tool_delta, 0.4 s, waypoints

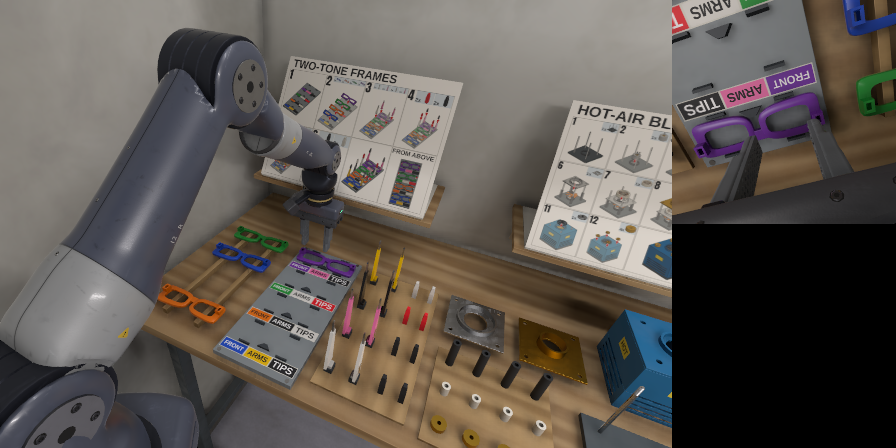R -11 507 679, 0 100 1, -92 -1 40, 46. Camera 568, 4 55 83, 100 -8 0

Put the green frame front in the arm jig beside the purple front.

R500654508500500500500
